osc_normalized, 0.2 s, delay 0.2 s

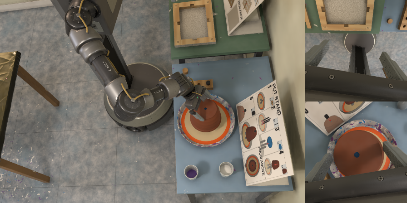R 576 -357 187, 52 -10 -85, -19 -98 0, 110. L 362 139 414, 0 0 -100, 0 -100 0, 110. Camera 660 -912 1549, -23 37 -90, 97 21 -16

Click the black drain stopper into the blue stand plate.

[-0.015, 0.207, 0.057, 0.002, -0.003, 0.089, -0.72, 0.000, 0.000, 0.000, 0.000, 0.000, 0.000, -1.00]
